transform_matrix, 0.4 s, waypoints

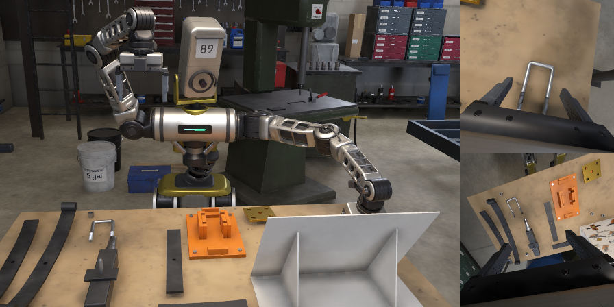R 377 -146 461, 0 0 -100, 0 100 0, 110. L 434 493 65, -47 -5 -88, -7 100 -1, 96. Base. Camera 1590 1 720, -94 8 -33, 7 100 3
right matrix: -1.000 0.002 0.000 0.377 0.002 1.000 0.001 -0.146 0.000 0.001 -1.000 0.461; gripper: 0.110
left matrix: -0.878 -0.073 -0.472 0.434 -0.059 0.997 -0.045 0.493 0.474 -0.012 -0.880 0.065; gripper: 0.096
base: 0.000 0.000 0.000

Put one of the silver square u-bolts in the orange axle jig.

right matrix: -1.000 0.002 0.000 0.376 0.002 1.000 0.001 -0.146 0.000 0.001 -1.000 0.461
left matrix: -0.880 -0.056 -0.471 0.435 -0.049 0.998 -0.027 0.495 0.472 0.000 -0.882 0.060
